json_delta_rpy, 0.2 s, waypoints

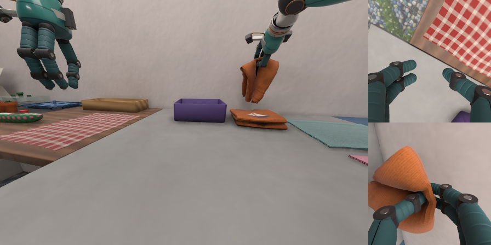R 655 -466 241, 79 -41 -45, 40 -21 89, 0, tips 0 -11 144, 12 5 147, -12 6 145. L 525 160 155, -1 0 -100, 100 -2 -1, 39, tips 0 29 146, 12 -28 146, -12 -28 146. Base. Head -14 17. Camera 185 -23 148, 93 -24 -30, -25 -97 0

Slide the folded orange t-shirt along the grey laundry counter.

{"right": {"position": {"x": -0.6, "y": 0.5, "z": -0.5}, "rotation": {"roll": 0.0, "pitch": 0.0, "yaw": 0.5}, "thumb": {"thumb_x": 0.0, "thumb_y": 27.0, "thumb_z": -16.1}, "index": {"index_x": 0.0, "index_y": -22.7, "index_z": -13.4}, "middle": {"middle_x": 0.0, "middle_y": -19.4, "middle_z": -10.8}}, "left": {"position": {"x": -0.5, "y": -1.1, "z": 0.0}, "rotation": {"roll": 0.2, "pitch": -0.3, "yaw": 0.0}, "thumb": {"thumb_x": 0.0, "thumb_y": 0.3, "thumb_z": 0.1}, "index": {"index_x": 0.0, "index_y": -0.1, "index_z": -0.1}, "middle": {"middle_x": 0.0, "middle_y": 0.3, "middle_z": 0.1}}, "base": {"forward": 0.1, "left": -0.1, "turn_left": -0.1}, "head": {"pan": 0.2, "tilt": 0.1}}
